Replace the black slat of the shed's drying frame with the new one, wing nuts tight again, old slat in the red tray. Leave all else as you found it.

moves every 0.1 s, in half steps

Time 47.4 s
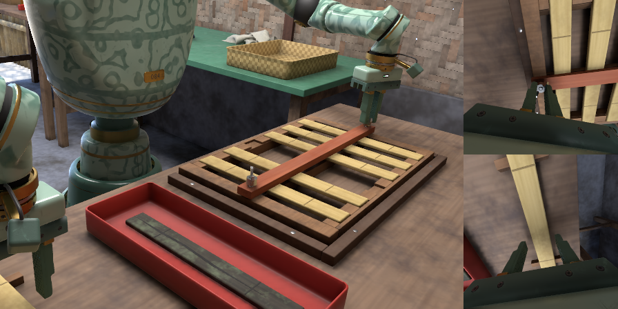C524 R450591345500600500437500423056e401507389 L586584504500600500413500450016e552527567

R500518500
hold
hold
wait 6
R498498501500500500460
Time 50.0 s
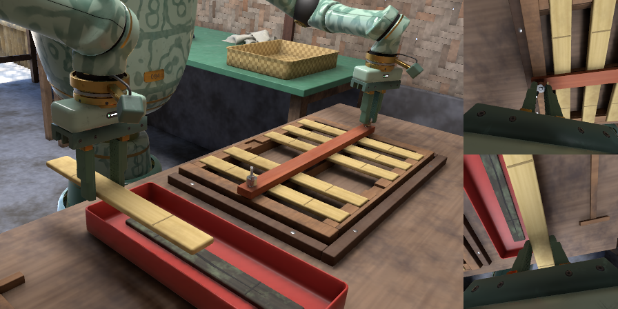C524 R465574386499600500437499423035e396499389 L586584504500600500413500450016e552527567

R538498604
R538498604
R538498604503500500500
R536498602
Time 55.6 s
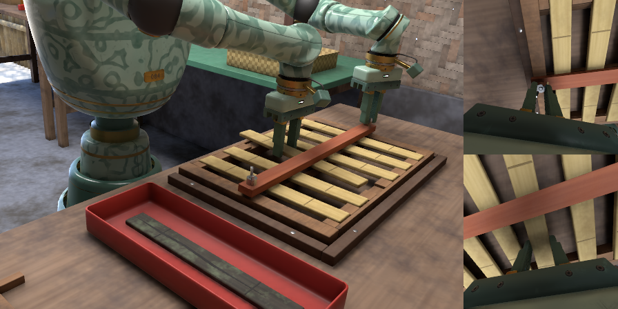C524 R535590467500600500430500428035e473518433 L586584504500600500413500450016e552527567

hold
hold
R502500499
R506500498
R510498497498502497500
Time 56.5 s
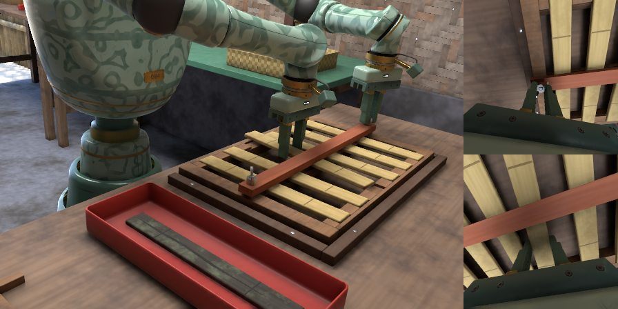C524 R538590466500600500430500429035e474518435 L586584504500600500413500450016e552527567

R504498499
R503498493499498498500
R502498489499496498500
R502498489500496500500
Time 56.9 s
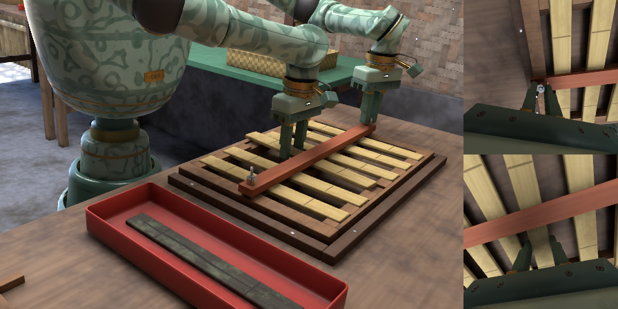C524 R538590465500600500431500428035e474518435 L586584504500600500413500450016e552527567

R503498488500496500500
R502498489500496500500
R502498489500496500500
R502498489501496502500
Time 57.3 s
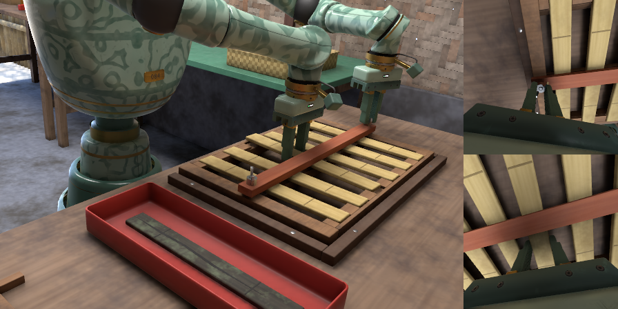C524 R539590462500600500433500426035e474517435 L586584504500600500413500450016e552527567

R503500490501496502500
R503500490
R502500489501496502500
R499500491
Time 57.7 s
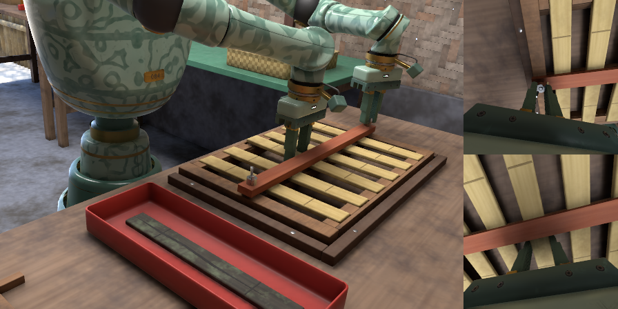C524 R540590460500600500435500424035e474517435 L586584504500600500413500450016e552527567

R496502495501498502500
R495502496500496500500
R494504495
R495506496
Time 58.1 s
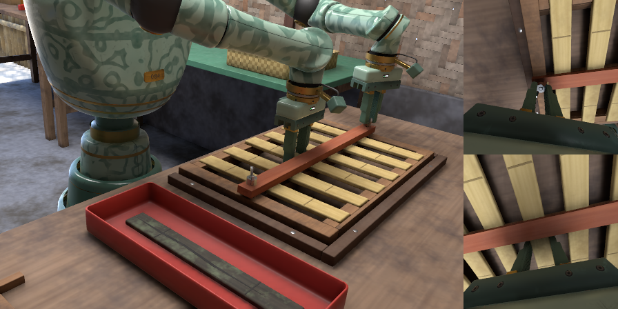C524 R539590459500600500437500423035e473517434 L586584504500600500413500450016e552527567

R498506501499500498500
hold
R498502501
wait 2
R498500501501500502500
R497494502504500505500
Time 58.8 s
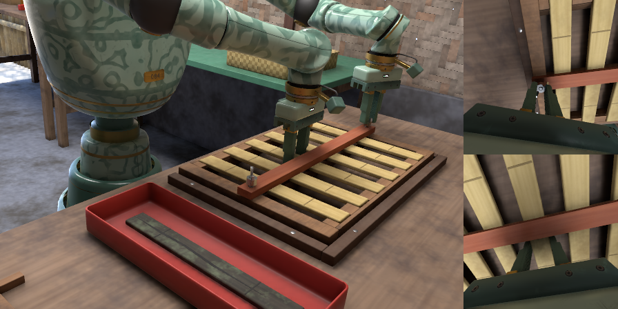C524 R539591459501600499437500423035e473517434 L586584504500600500413500450016e552527567

R497492502
hold
R497500500
R498502497501498502500
R496502498
R496504498500498500500
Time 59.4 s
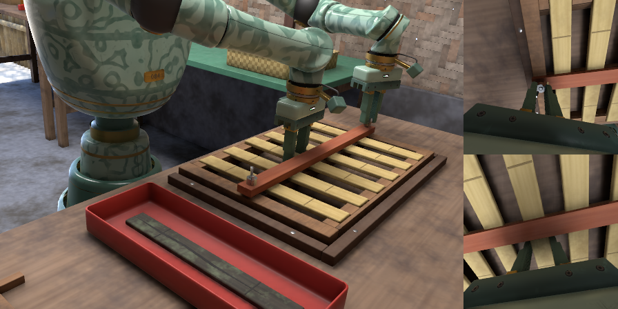C524 R539590459500600500437500423035e473517434 L586584504500600500413500450016e552527567

R497506500499498498500
hold
hold
R497502500500498500517 L498500501499500498536
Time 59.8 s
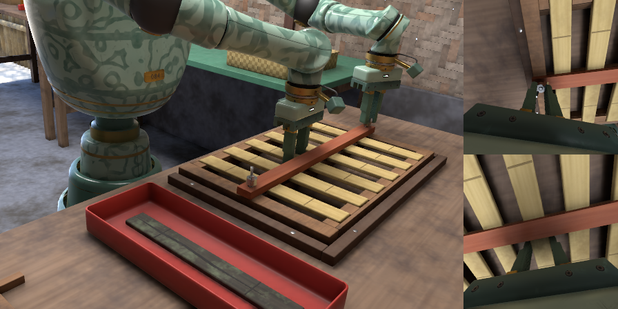C524 R539591459501600499437500423035e473517434 L586584504500600500413500450016e552527567

hold
hold
L500498500
R500492500 L500498500500494500500
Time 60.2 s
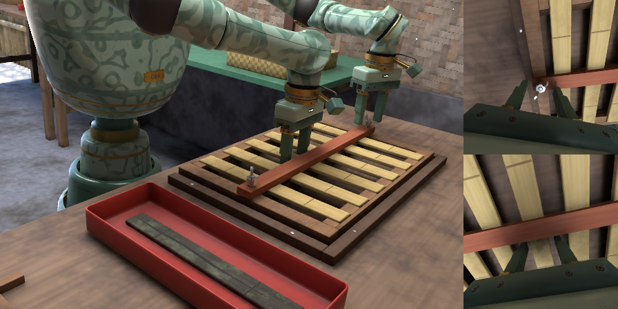C524 R539591459501600499437500422052e473518434 L586584504500600500413500450052e552527568

R500470500 L500498500500476500500
R498446497501496502500 L498498501500456500500
R492426486501484502500 L498498501502436499500
R482424468501464502500 L498500501502418499500
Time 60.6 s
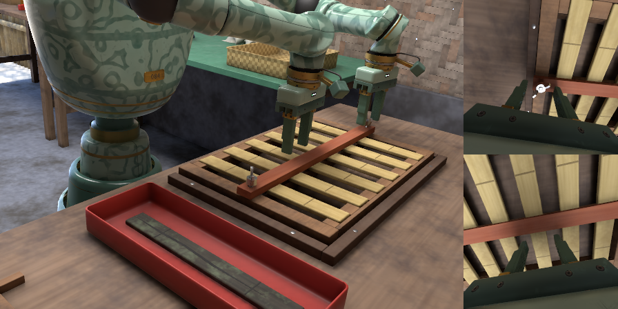C524 R538581458500600500441500419052e473511429 L586584504501600500433500426052e553526568

R467450445501432502500 L497500500500408500500
R457478423501406502500e457474430 L500498500500400500500
R452494416500396500500 L500498500500400500500
R451494415500394500500 L500498500500398500500
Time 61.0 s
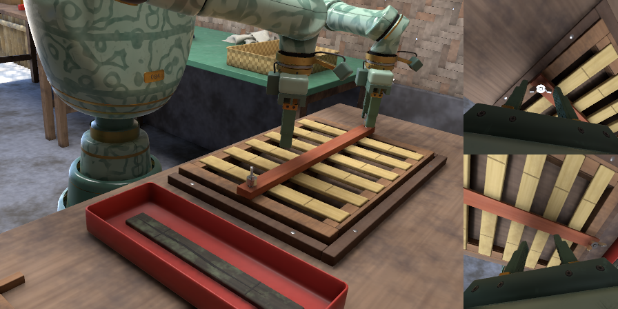C524 R531574446500600500490500401052e465504415 L586584504500600500489500401052e553525568

R450494417501396502500 L498498501500398500500
R453494418500400503500 L498498501500402500500
R456494421498404501500 L497498500500408500500
R461494432501416502500 L497500500502420499500e499502498
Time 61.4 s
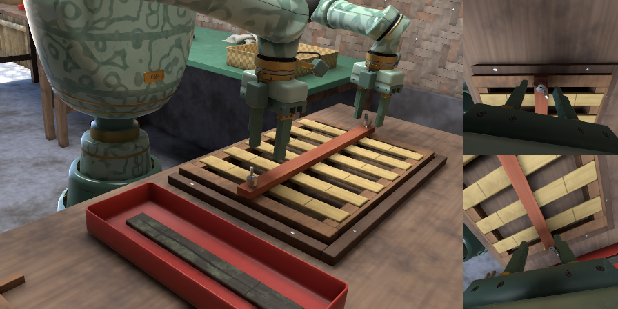C524 R520573425500600499568499427052e454498404 L586584504500600500566500425052e554524568

R470494448501434502500 L500500500502436499500
R479496464500454500500 L500500500500456500500
R489498485500478500500 L500498500499480498500
R495500496
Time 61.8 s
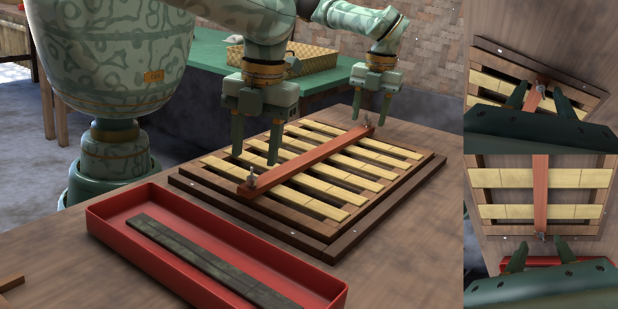C524 R516572417500600500590500456052e448496400 L586584503500600500587500451052e554524568

L498498501500500500500
hold
hold
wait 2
R501518502500504500500
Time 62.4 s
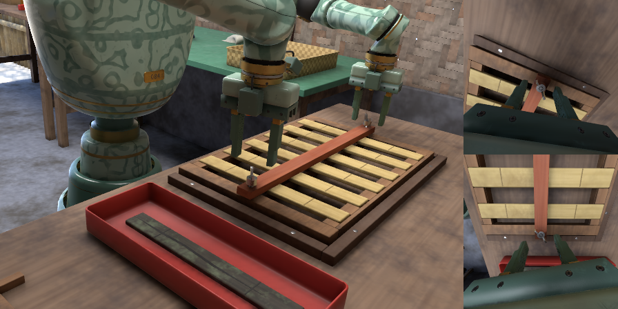C524 R516573417500600500589500455052e448496400 L586583503500600500587500451052e554524568

R500538503500510500500
R500544503500512500500
R498538501500510500500
R498522501
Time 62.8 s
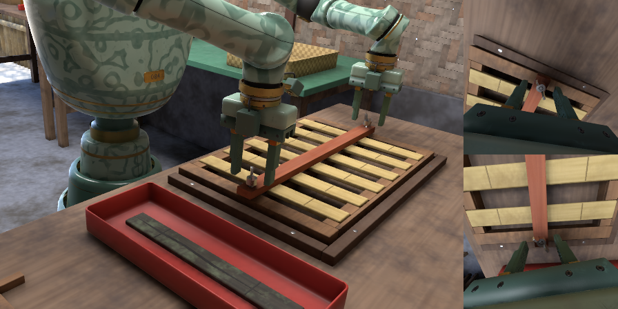C524 R516582417499600500586501449052e450501401 L586583503500600500587500451052e554524568

hold
hold
R500498500
R500498500500500500460 L498500501500500500460
R500498500500502500460 L498500501500502500460
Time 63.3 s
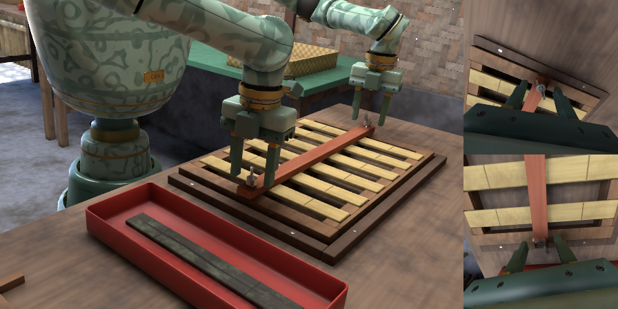C524 R516582417500600500586500449052e450502402 L586583503500600500587500451052e554524568

R500498500499504498460 L500500500500504500460
R498500501500514500483 L500498500500514500481
R498500501500528500500 L500498500500530500500
R498500501500550500500 L500498500500564500500
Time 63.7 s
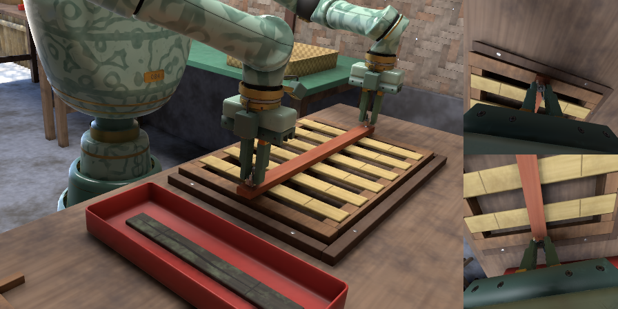C524 R516582417500600500580500439015e449502402 L586584504500600501581500441016e554524568

R498500501500570500500 L500498500498600501500
R498500501500578500500 L500498500498614501500
R498500501500580500500 L500498500498620501500
R498500501500582500500 L500498500500620500500
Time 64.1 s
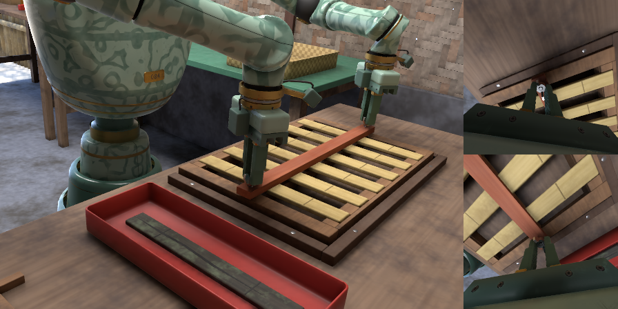C524 R516582417500600500535500406015e449504401 L586584504500600500513500401016e553525568

R498500501500580500500 L500498500500616500500
R497500502498580501500 L500498500498618501500
R497500502498580501500 L500498500498618501500
R498500501500582500500 L500498500498620501500
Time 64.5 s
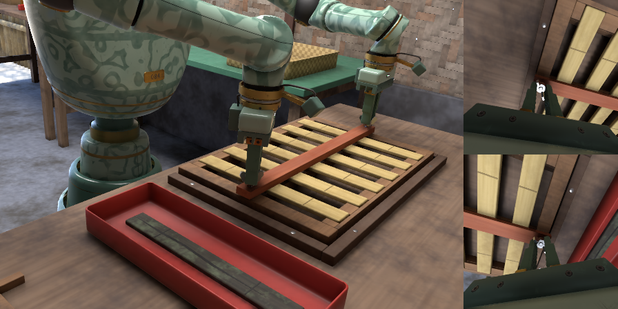C524 R516582417500600500476500403015e448507401 L586584504500600501432500427016e553527567

R498500501500580500500 L500498500498616501500
R500500503500580500500 L500498500498618501500
R500500503500580500500 L500498500498618501500
R500500503500580500500e495522504 L499498498498618501500
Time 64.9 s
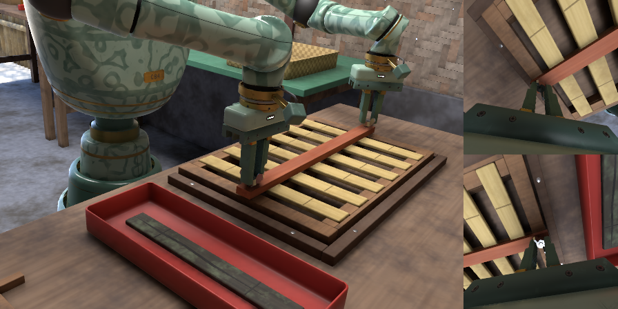C524 R516582417500600500425500434015e447510401 L586584504500600500400500505016e552528567

R500500503500580500500 L499500498500620500500
R500500503500580500500 L499500498500620500500
R500500503500580500500 L497500500498618501500
R501500504500580500500 L497498500498616501500
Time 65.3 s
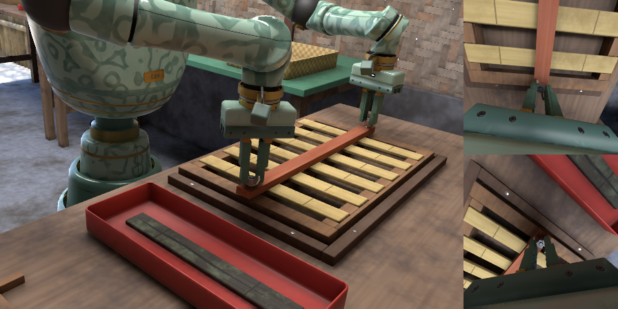C524 R516582417500600500401500488015e446514402 L587584504500600500441500581016e551529567

R501500504500580500500 L497498500498618501500
R501500504500580500500 L497498500498618501500
R502500503499580498500 L497498500498618501500
R502500503499580498500 L497498500498618501500
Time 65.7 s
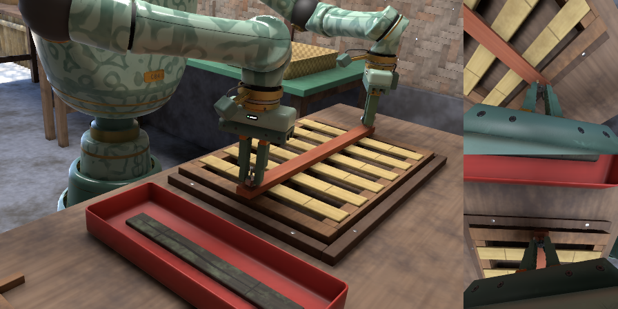C524 R515582417500600500412500547015e445517403 L587584504500600500526500597016e551530567

R502500503499580498500 L497498500498618501500
R502500503499580498500 L497498500501620502500
R502500503500578497500 L498500501501618502500
R504500502500580497500 L498500501498618501500
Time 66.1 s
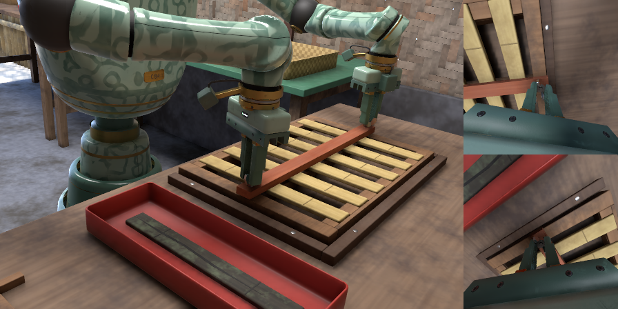C524 R515582417499600500448500585015e444521404 L586584504500600501586499550016e550531566

R504500502499574498500 L498500501498610501500
R503500500499546498500 L498500501501568502500
hold
hold
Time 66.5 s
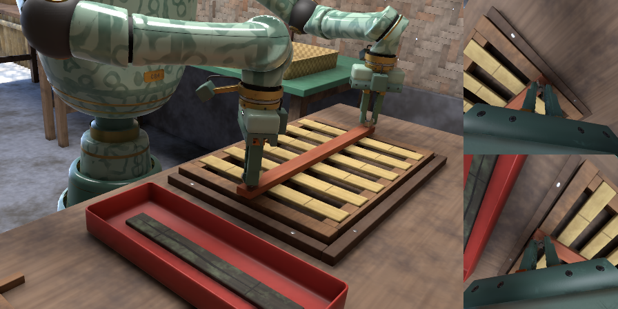C524 R515582417499600500489500599015e444523405 L586584504500600500599500489016e550532566

hold
R500500500500500500500
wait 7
R500500500500492500536 L500498500498496501536
R503500500500478497500 L500498500498484501500
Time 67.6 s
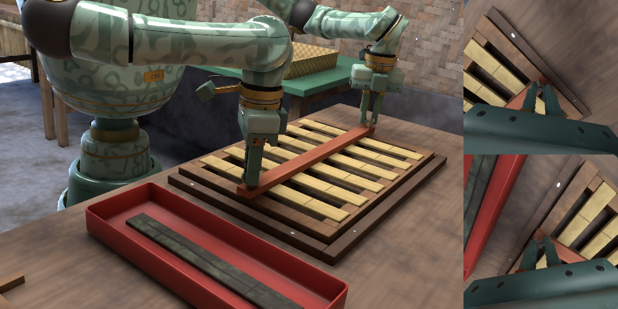C524 R515582417499600500487500599030e444523405 L586584503500600500600500491018e550532566

R501498502500440497500 L500498500500444500500
R498498501500402500500 L497498500502402499500
R500498500501384502500 L497498500500384500500
R500498500501380502500 L500498500500380500500
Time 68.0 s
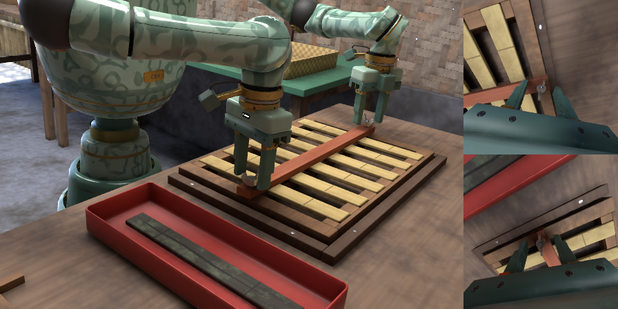C524 R516582417500600500439500580051e445519403 L586584503500600500592500540052e550531566

R498498501500380500500 L500500500500380500500
R498498501500380500500 L500500500500378500500
R500498500502380499500 L498498501502380499500
R500498500503382500500 L498498501502382499500
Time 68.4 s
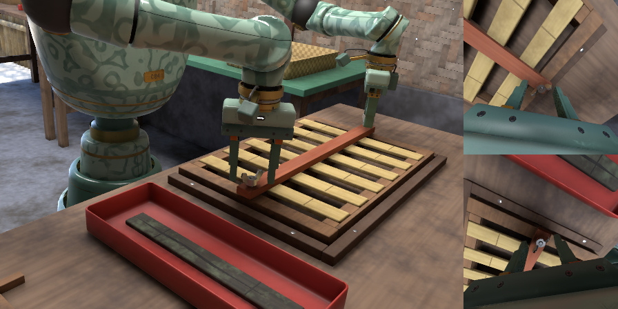C524 R516582417500600500400500490051e446514402 L586584503500600500514500599052e551529567

R498500501500382500500 L500498500500382500500e500500500
R498498501500380500500 L500498500500380500500
R500498500500382500500 L498500501500382500500
R500498500500382500500 L500498500502382499500
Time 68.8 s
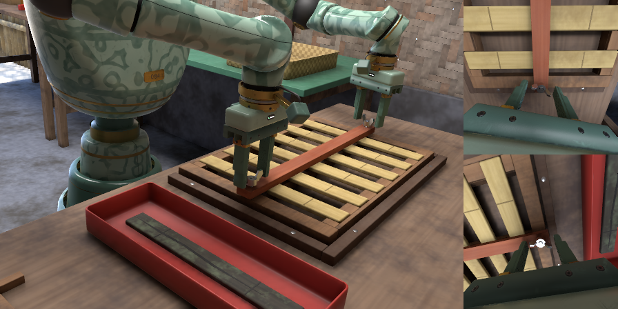C524 R516582417500600500437500423051e447509401 L586584503500600500440500580052e552528567

R498498501500382500500 L498500501502382499500
R498498501503380500500 L498498501500380500500
R500500500503380500500 L500498500500380500500
R500498500500380500500 L500498500500380500500
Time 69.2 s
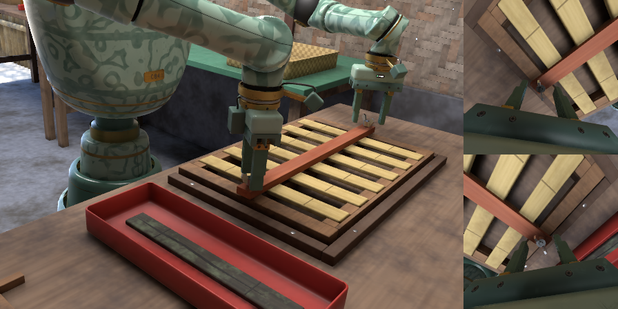C524 R516582417500600500532500405051e449504401 L587584503500600500400500492052e552527567

R498500501500382500500 L498500501500382500500
R498498501500382500500 L498498501500382500500
R500498500500382500500 L498498501500380500500
R500498500501382502500 L500498500500382500500e500500500
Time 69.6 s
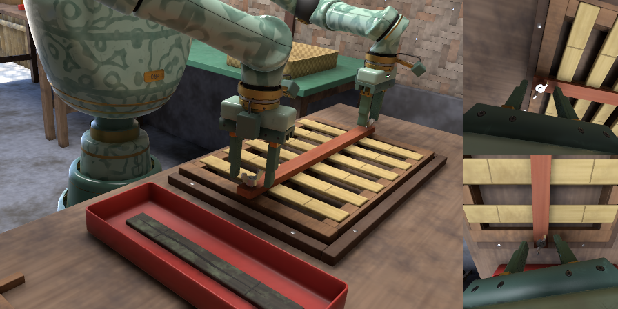C524 R516582417500600499594500465051e450501402 L586584503500600500444500417052e553525568

R498500501501380502500 L500500500502380499500
R500498500502380499500 L498500501502380499500
R500498500502380499500 L498498501500380500500
R498500501501382502500 L500498500500382500500
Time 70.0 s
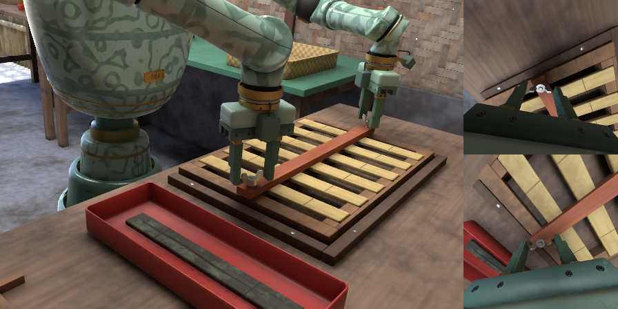C524 R516582417500600500586500551051e451498402 L586584503500600500530500404052e554524568

R500498503500380500500 L500498500500380500500
R498500501500390500500e501496502 L497498500499390498500
R498500501500430500500 L497498500499432498500
L500498500500476500500
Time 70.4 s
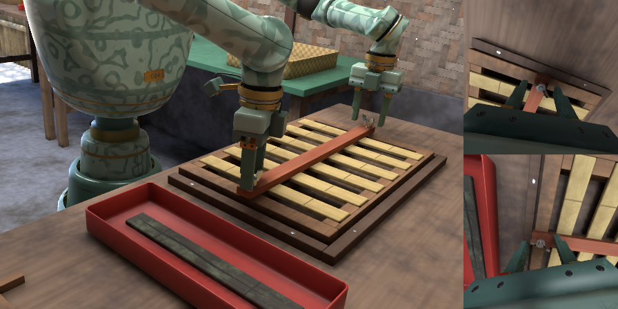C524 R516582417500600500528500596051e452496403 L586584503500600500586500450052e554523568

R500498500
hold
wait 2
L498498501
hold
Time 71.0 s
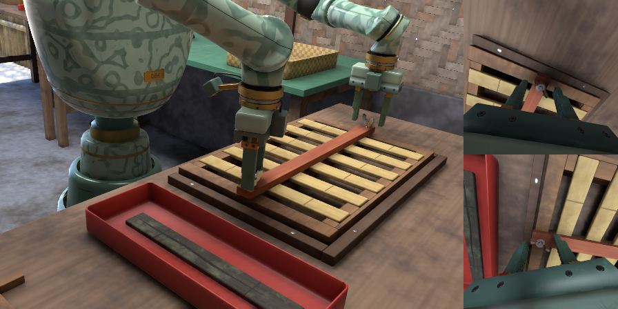C524 R516582417500600500527500596051e452496403 L586584503500600500587500451052e554522568

hold
R498500501500500500460 L498498501500500500460
R498500501500504500460 L498498501500504500460
R498500501500514500460 L498498501500514500466
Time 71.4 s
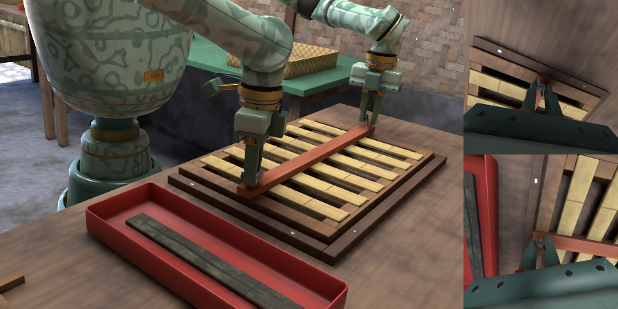C524 R516582417500600500528500596017e452496403 L586584503500600500587500450016e554522568

R500498503500530500492 L498500501500530500500
R498498501500566500492 L498500501500566500500
R500498500500600500492 L498500501500600500500
R500498500500616500500 L498500501500614500500
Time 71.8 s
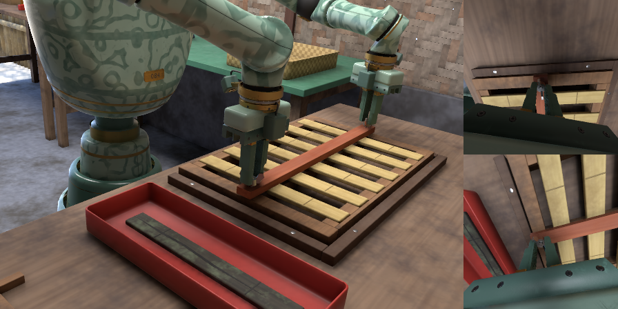C524 R516582417500600500568500574016e451498402 L586584504500600500555500417016e554523568

R500498500500618500500 L500500500500618500500
R500498500498618501500 L500500500498618501500
R500498500498618501500 L500500500498618501500
R501498502500620500500 L499500498500618500500
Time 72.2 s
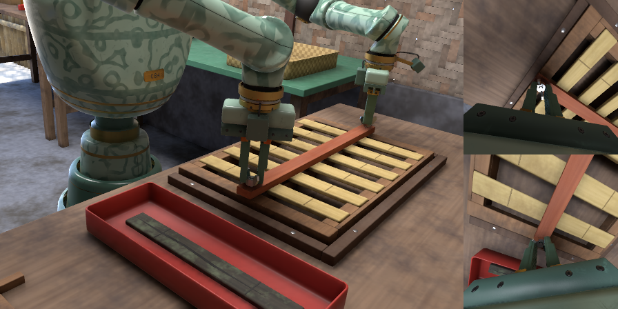C524 R516582417500600500599500483016e450500402 L586584504500600500460500408016e553525568

R500498500499620498500 L499500498500620500500
R498498501499618498500 L499500498498620501500
R501498502500618500500 L499500498498618501500
R501498502500620500500 L499500498498618501500
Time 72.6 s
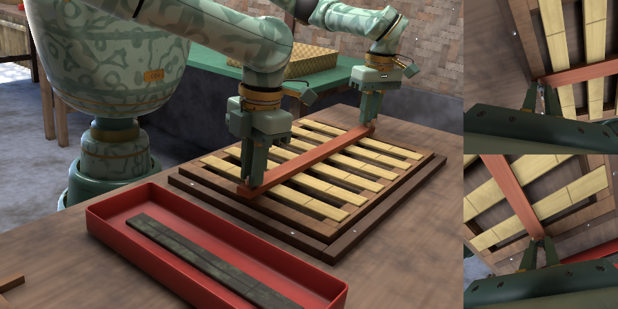C524 R516582417500600500548500412016e449503402 L586584504500600500404500473015e553526568

R501498502499620498500 L499500498498618501500
R500498500499616498500 L498500497498618501500
R500498500500616500500 L498500497498618501500
R498498501498618501500 L496500498498618501500e495514496
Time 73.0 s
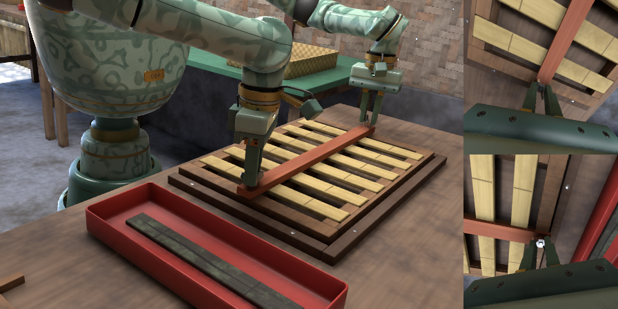C524 R516582417500600501463500407016e448507401 L587584504500600500418500558015e552527568

R498498501497620500500 L496500498498620501500
R498498501499618498500 L496500498501618502500
R498498501500618500500 L496500498500616500500
R500498500500620500500 L496500498498618501500
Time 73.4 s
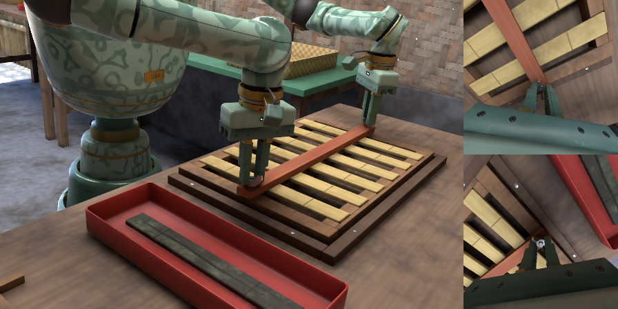C524 R516582417500600500408500460016e446511402 L587584504501600500482500598015e551529567

R501498502500618500500 L497500500500618503500
R501498502500618500500 L497500500500620503500
R498498501500618500500 L497500500498620501500
R498498501499618498500 L497500500498618501500
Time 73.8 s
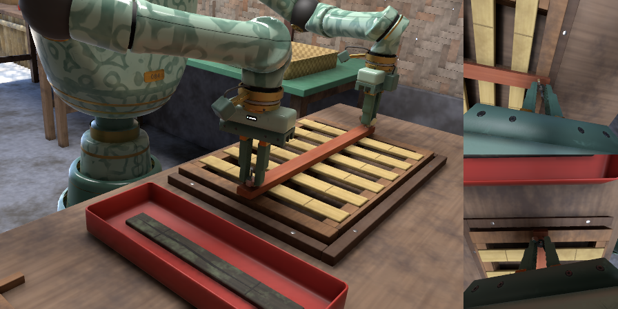C524 R516582417500600500417500556016e445516403 L587584503500600500573500568015e551530566

R498498501500618500500 L496500501498616501500
R498498501500618500500e495532511 L497500502500618503500
R498498501500610500500 L498500501500610503500
R498498501500568500500 L498500501500568500500
